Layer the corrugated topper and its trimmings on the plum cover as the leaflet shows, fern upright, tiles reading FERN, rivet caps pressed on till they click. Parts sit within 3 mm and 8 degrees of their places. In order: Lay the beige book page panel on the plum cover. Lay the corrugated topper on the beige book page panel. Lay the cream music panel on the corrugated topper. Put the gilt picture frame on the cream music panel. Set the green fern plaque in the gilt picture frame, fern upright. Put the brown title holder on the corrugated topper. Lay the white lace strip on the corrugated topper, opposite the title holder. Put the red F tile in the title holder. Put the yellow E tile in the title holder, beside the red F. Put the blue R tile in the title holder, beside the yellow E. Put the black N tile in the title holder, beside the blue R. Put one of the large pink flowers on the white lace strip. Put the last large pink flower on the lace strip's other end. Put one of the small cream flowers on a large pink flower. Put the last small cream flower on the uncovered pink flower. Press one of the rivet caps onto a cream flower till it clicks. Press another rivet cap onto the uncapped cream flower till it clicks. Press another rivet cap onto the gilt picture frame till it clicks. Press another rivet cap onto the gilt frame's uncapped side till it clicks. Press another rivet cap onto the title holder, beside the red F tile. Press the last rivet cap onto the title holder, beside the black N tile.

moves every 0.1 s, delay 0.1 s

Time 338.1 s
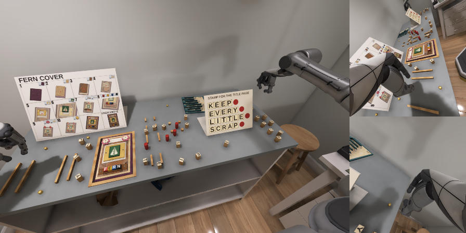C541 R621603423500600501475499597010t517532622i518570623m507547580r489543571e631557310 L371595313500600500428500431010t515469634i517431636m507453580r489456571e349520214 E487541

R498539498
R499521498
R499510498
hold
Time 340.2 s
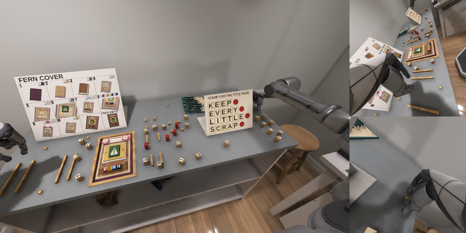C541 R617630422500600501475499597010t517532622i518570623m507547580r489543571e629569310 L371595313500600500428500431010t515469634i517431636m507453580r489456571e349520214 E487541

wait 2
Rt500501500i500499500
Rt501504500i500496500
Ri500496500
Rt501504500i500495500
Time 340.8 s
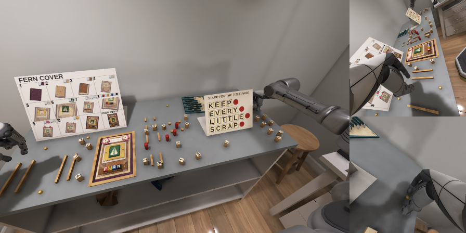C541 R618630422500600501475499597008t517533622i518568623m507547580r489543571e629570310 L371595313500600500428500431010t515469634i517431636m507453580r489456571e349520214 E487541

Rt501504500i501495500
Rt501504500i501495500
Rt501504500i501495500
Rt501504500i500495500
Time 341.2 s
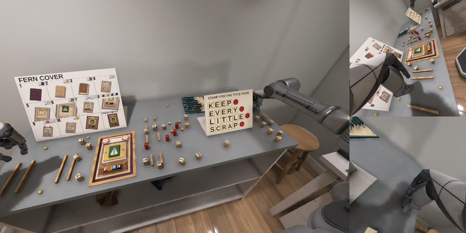C541 R618630422500600501475499597000t518539622i519562624m507547580r489543571e629570310 L371595313500600500428500431010t515469634i517431636m507453580r489456571e349520214 E487541

Rt500499500i499500500
Rt500503499i500497498m500500499r500500499
Rt500505498i501495497m500500496r500500497
Rt500505498
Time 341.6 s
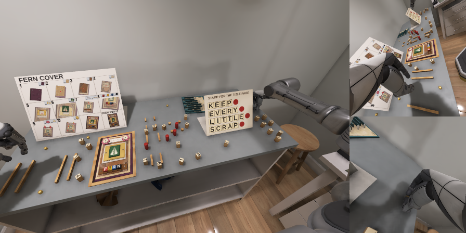C541 R618630422500600501475499597000t518539622i519561624m507547580r489543571e629570310 L371595313500600500428500431010t515469634i517431636m507453580r489456571e349520214 E487541

Rt500505498m500500497r500500497
R499497499m500500497r500500497
R499495499m500500497r500500497
R500492499m500500497r500500497
